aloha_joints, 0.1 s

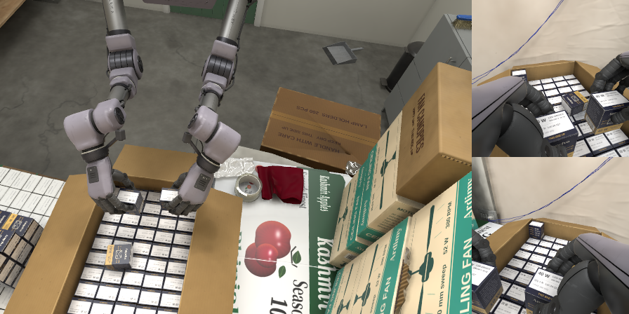R joints 39 -12 71 9 -68 20, 699 -80 269, 4 51 -86, 100 -9 -1, 35, tips 16 20 124, 23 70 125, 5 70 125, -13 68 122, -32 65 109. L joints 41 -13 68 19 -70 12, 688 30 269, -6 -57 -82, -100 9 1, 35, tips 15 -21 124, 23 -71 125, 5 -71 125, -13 -71 121, -32 -67 109. Torso joints 402. Base. Camera 1098 126 1060, -57 9 -81, 1 99 10
[0.714, -0.230, 1.186, 0.326, -1.220, 0.202, 0.37, 0.015, -0.021, 0.124, 0.023, -0.071, 0.125, 0.005, -0.071, 0.125, -0.013, -0.071, 0.121, -0.032, -0.067, 0.109, 0.683, -0.213, 1.244, 0.166, -1.192, 0.345, 0.36, 0.016, 0.020, 0.124, 0.023, 0.070, 0.125, 0.005, 0.070, 0.125, -0.013, 0.068, 0.122, -0.032, 0.065, 0.109, 0.402, 0.000, 0.000, 0.000]

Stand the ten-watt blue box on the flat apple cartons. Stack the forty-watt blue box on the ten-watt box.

[0.715, -0.226, 1.187, 0.329, -1.222, 0.202, 0.21, 0.016, -0.034, 0.121, 0.022, -0.063, 0.124, 0.005, -0.068, 0.124, -0.013, -0.070, 0.121, -0.032, -0.067, 0.109, 0.684, -0.217, 1.239, 0.162, -1.189, 0.346, 0.21, 0.016, 0.034, 0.122, 0.022, 0.063, 0.123, 0.005, 0.067, 0.124, -0.013, 0.066, 0.122, -0.032, 0.065, 0.109, 0.402, 0.007, 0.041, 0.005]
